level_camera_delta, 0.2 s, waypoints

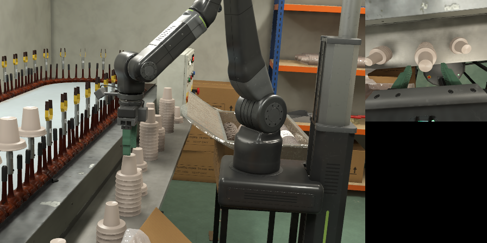R -128 378 1312, 0 100 0, 11 0 99, 66. Base. Camera 454, 1 22 97, 100 -5 0

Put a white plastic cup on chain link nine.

R499519498
